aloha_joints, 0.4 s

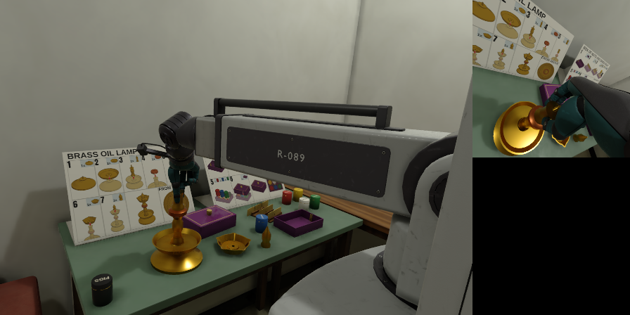R joints -19 88 46 -28 -64 52, 653 132 198, 0 0 -100, 89 -45 0, 20, tips 14 29 121, 24 65 123, 6 65 123, -8 30 73, -17 31 64. Torso joints 694. Base. Camera -84 381 493, 84 -49 -22, -49 -87 6
[-0.323, 1.542, 0.046, -0.492, -1.110, 0.912, 0.22, 0.014, 0.029, 0.121, 0.024, 0.065, 0.123, 0.006, 0.065, 0.123, -0.008, 0.030, 0.073, -0.017, 0.031, 0.064, 0.694, 0.000, 0.000, 0.000]

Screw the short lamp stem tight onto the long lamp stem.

[-0.349, 1.542, 0.059, -0.563, -1.211, 1.100, 0.06, 0.019, 0.054, 0.111, 0.022, 0.053, 0.119, 0.006, 0.051, 0.117, -0.008, 0.029, 0.068, -0.016, 0.030, 0.059, 0.694, 0.000, 0.000, 0.000]
